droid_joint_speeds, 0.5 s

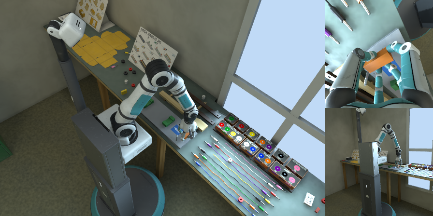R joints 23 25 130 0 25 -113, 421 -153 62, 0 0 -100, 1 100 0, 23, tips 0 -22 146, 40 -13 147, 10 15 146, -10 15 147, -40 -13 146. Torso joints 754. Base. Camera -333 -663 1446, 44 44 -78, 73 -68 3

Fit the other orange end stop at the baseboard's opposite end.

[0.01, 0.07, -0.02, 0.00, -0.05, -0.01, 0.95, 0.000, 0.000, 0.000, 0.000, 0.000, 0.000, 0.000, 0.000, 0.000, 0.000, 0.000, 0.000, 0.000, 0.000, 0.000, 0.000, 0.000, 0.000, 0.000]
